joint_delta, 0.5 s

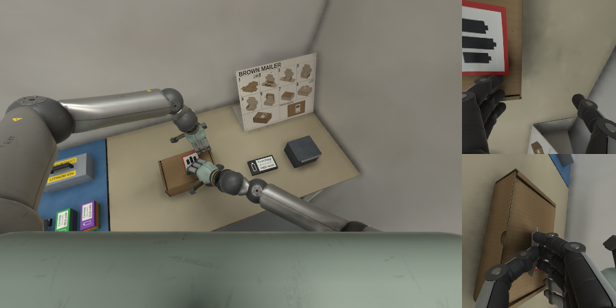R joints 13 19 -62 100 -9 -35 35, 443 152 123, 46 68 -58, 46 38 81, 0, tips 0 -7 144, 23 0 146, 0 3 147, -23 1 145. L joints 71 31 -99 85 -55 -27 -20, 602 141 113, 31 -5 -95, 88 39 27, 99, tips 0 59 145, 23 -59 146, 0 -58 147, -23 -58 146. Torso joints 903. Base. Head 0 60. Camera 122 1 812, 50 0 -87, 0 -100 0

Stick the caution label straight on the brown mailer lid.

R495505513491482534522500t500502499i500501500m500496499r500500500 L501501501500499501499501t500500500i500500500m500500500r500499501 B500500500
